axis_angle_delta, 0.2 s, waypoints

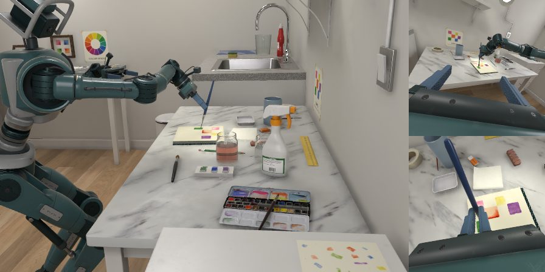R 656 -93 114, 57 -29 -77, -45 -89 0, 9. L 438 326 205, 55 -83 -7, -84 -55 1, 110. Base. Camera -7 -1590 507, 38 87 -31, 91 -41 -3

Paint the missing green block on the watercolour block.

right position: -2.1 0.3 -0.1; gripper: 0.0
left position: 0.0 0.0 0.0
base: 0.0 0.0 0.0
